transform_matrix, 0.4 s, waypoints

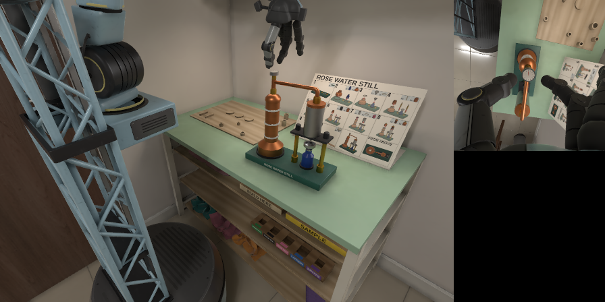R 492 -260 1140, 2 18 -98, 100 6 3, 42, tips 0 -34 176, 30 118 162, 0 32 178, -30 118 162. Base. Camera -203 -708 1285, 60 61 -52, 69 -73 -5
matrix: -0.068 0.998 0.018 0.492 0.982 0.063 0.179 -0.260 0.177 0.030 -0.984 1.140; gripper: 0.042; thumb: 0.000 -0.034 0.176; index: 0.030 0.118 0.162; middle: 0.000 0.032 0.178; ring: -0.030 0.118 0.162
base: 0.000 0.000 0.000

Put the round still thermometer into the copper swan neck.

matrix: -0.068 0.998 0.016 0.493 0.981 0.064 0.181 -0.253 0.180 0.028 -0.983 1.140; gripper: 0.047; thumb: 0.000 -0.038 0.176; index: 0.030 0.124 0.158; middle: 0.000 0.036 0.178; ring: -0.030 0.124 0.158
